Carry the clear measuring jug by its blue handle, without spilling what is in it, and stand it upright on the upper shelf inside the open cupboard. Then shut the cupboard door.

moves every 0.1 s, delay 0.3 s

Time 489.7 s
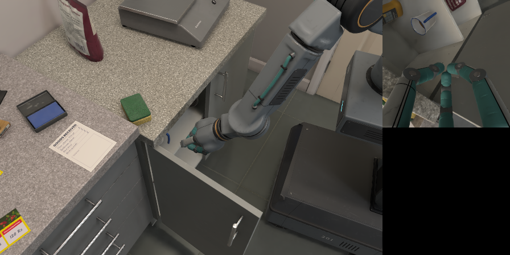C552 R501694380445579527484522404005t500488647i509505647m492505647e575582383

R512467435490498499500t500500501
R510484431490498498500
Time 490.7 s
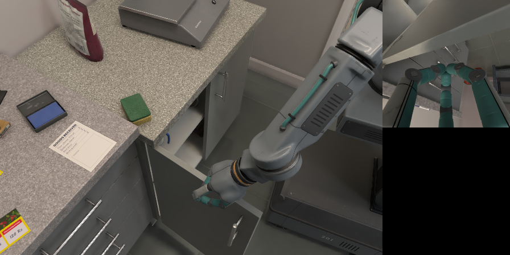C552 R508685332449586506488500401003t500490647i508504647m492504647e587579367

R515506510501502498500
R519502518503503498500
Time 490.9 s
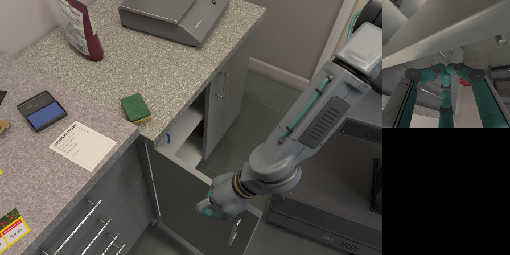C552 R510691327452587503488497401003t500490647i508504647m492504647e586583364

R525501525505504497500
R532503535507505498500
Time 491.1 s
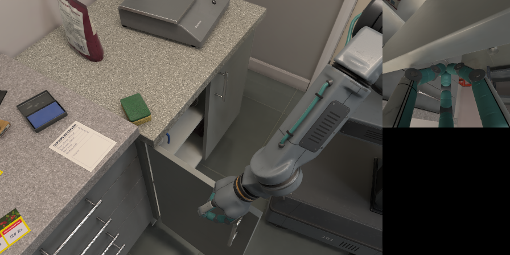C552 R512693327452588503488496401003t500490647i508504647m492504647e586584363

R538504545510505498500
R540508555513505498500
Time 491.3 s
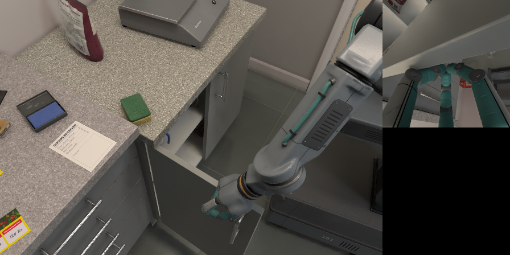C552 R515693330454588505486498401002t500491646i508505647m492504647e587583363

R538511562516504498500
R531513567517502499500
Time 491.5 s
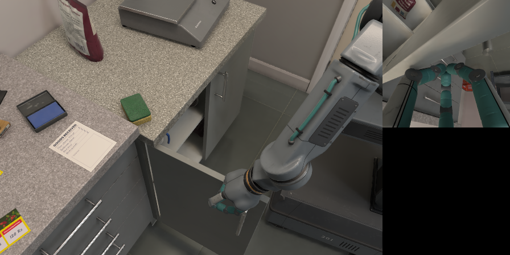C552 R520693335455589509484502401002t500491646i508505647m492504647e588580364

R524514571518501499500
R517513573519499500500
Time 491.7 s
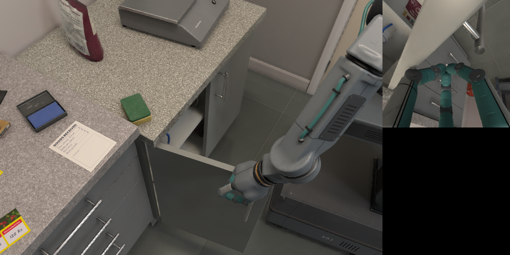C552 R526695343456588516482509402002t500491646i508505647m492504647e590578365

R511512574518498500500
R503511575518497501500
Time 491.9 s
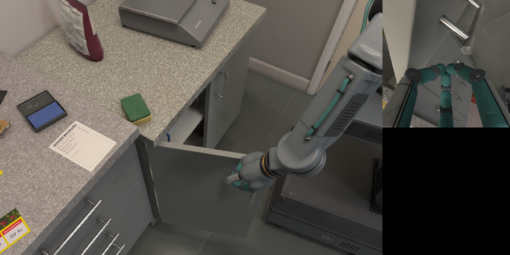C552 R531697354457587525481518404002t500491647i508504647m492504647e591576366

R496509576516496502500
R489508574515495503500
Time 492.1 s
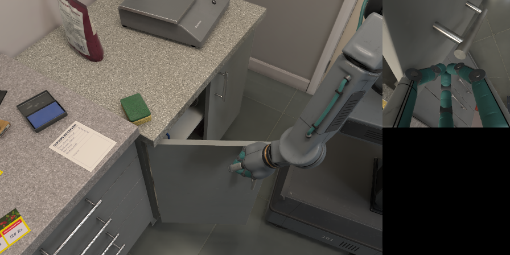C552 R534699365457584533481527406002t500491647i508504647m492504647e589576367

R483507570513494504500
R479506564511495505500
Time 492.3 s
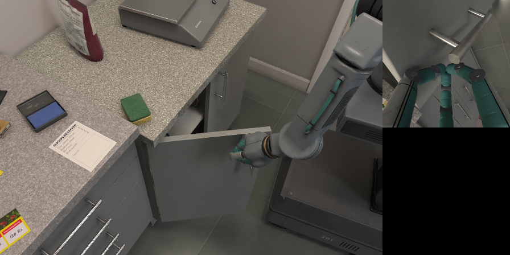C552 R534701377456581540483536408002t500491647i508505647m492504647e587577369

R476506557509495506500
R474505550507497507500
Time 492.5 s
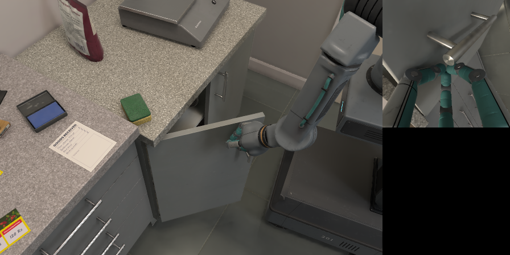C552 R533702388454577545485543411002t500491647i508505647m492504647e583578373

R473505544505498507500
R473504538504499507500
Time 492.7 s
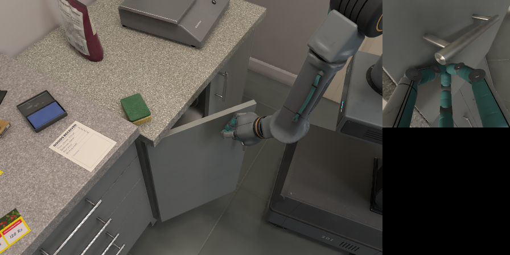C552 R529703398451573548486548413002t500491646i508505647m492504647e579580377

R474503533504499507500
R476503529504499507500
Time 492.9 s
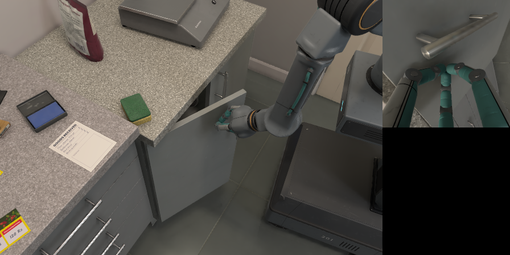C552 R525704406448570549486550415002t500491647i508505647m492504647e575583382

R477502525503500507500
R480502522503500506500
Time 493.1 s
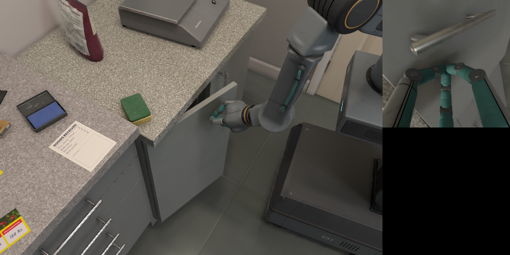C552 R521704412445567551485552416002t500491647i508505647m492504647e572585386

R481502519502500505500
R483502517502500505500
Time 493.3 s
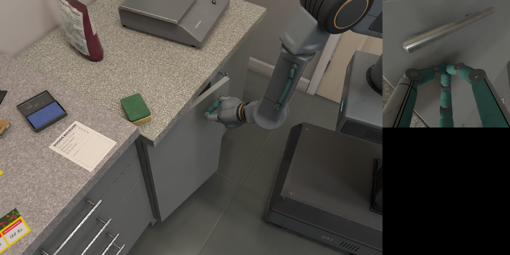C552 R517705416443564552484553417002t500491647i508505647m492504647e570587389

R485502515502499505500
R487501512
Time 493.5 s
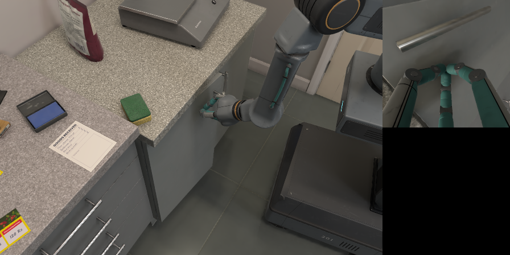C552 R514705420441561553482553417003t500491647i508505647m492504647e568589392

R490500510501499504500
R493500507
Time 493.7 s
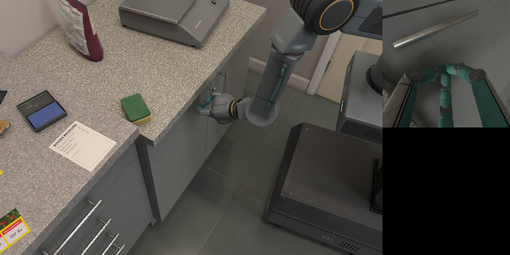C552 R511706422440559553481554418003t500491647i508505647m492504647e566591394

hold
hold
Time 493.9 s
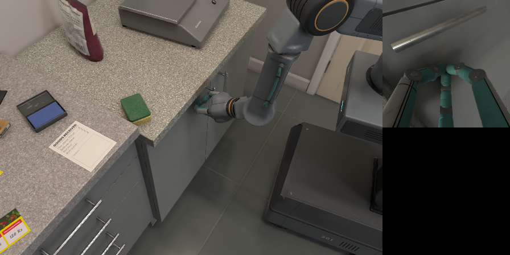C552 R509706424438557553480554418003t500491647i508505647m492504647e565593395

hold
R503497498500500500500t500492501i505503500m494503500
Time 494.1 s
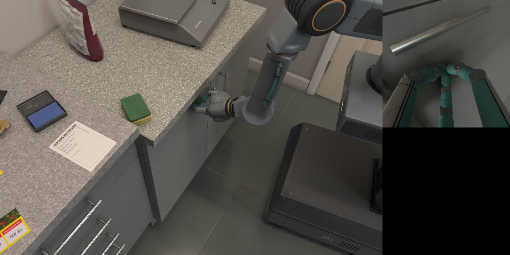C552 R508706425437556553479554419002t500492646i508505647m492505646e565594396

R510496493t500479501i516509500m481510500
R522492486t500463500i525514500m467518499
R534490479t500459498i531518500m467519499
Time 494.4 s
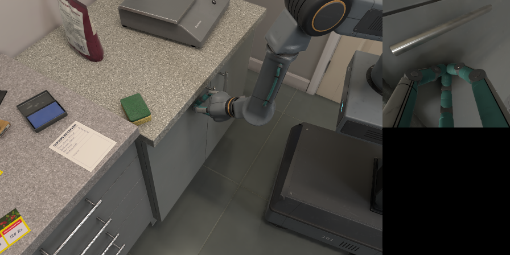C552 R508706425437556554479554419001t500492646i508505647m493505646e565594396

R543487474t500463499i534519500m468518500
R548486471t500467500i534520499m470517500
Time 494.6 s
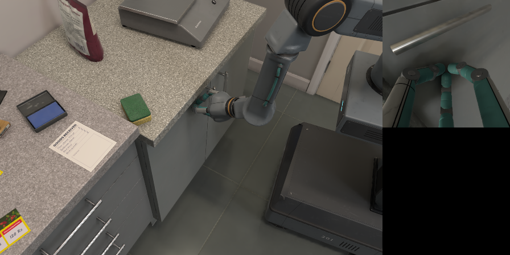C552 R509706425437556554479554419015t500484646i513508647m487508646e565594396

R549486471t500472501i530517499m473516500
R547487472t500484501i519511499
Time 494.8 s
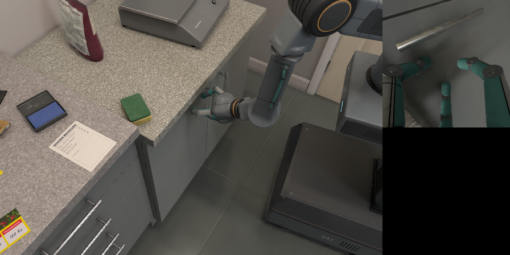C552 R513705422437556553479554419063t500457646i530518647m465520646e566592393

R539488477t500494500
R530491483t500499500m498501500
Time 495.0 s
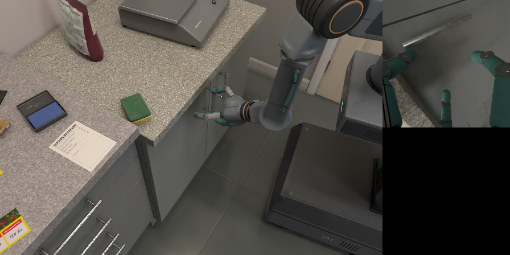C552 R520703417437556553479554419109t500435646i552530648m446531647e569589388

R518494490
R510497495
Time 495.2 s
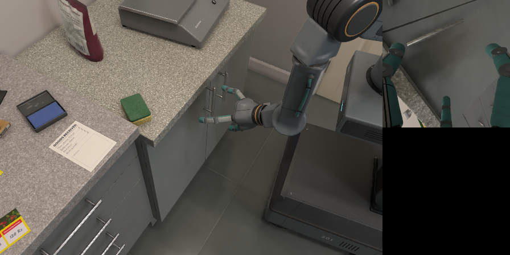C552 R527701412437556553480554419142t500419647i569540647m431540647e573587382

hold
hold
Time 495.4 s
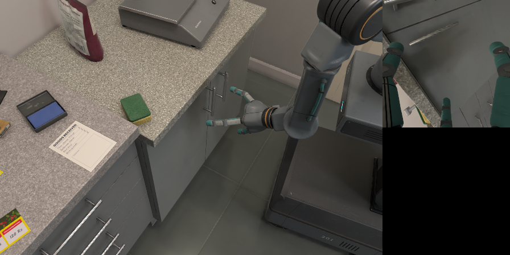C552 R533699409437556553479554419142t500419647i571541647m429541646e576585378

hold
hold
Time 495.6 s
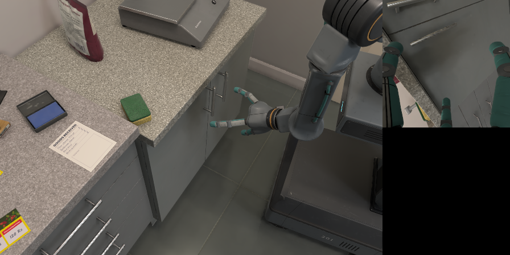C552 R535699408437556553479554419142t500418647i571541647m429541647e577585376

hold
hold
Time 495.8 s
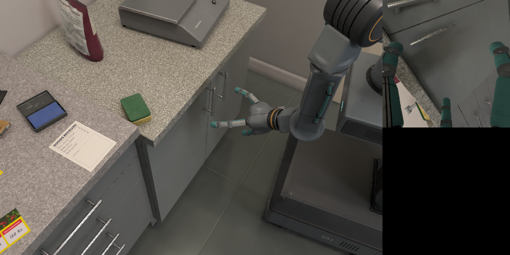C552 R535699408437556553479554419142t500418647i571541647m429541647e577585376

R500500501
hold
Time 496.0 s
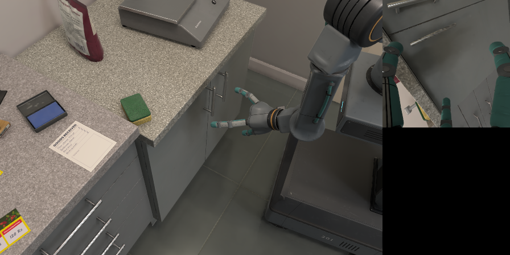C552 R535699408437556554479554419142t500418647i571541647m429541647e577585376

hold
hold
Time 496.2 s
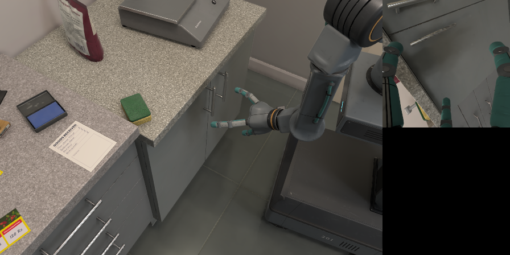C552 R535699408437556554479554419142t500418647i571541647m429541647e577585376

hold
hold
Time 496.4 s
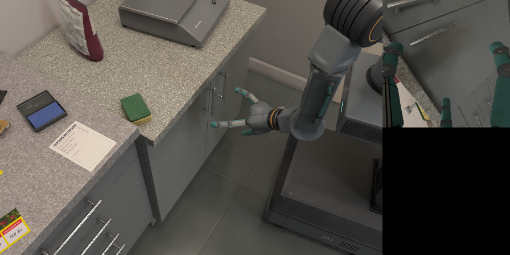C552 R535699408437556554479554419142t500418647i571541647m429541647e577585376

done
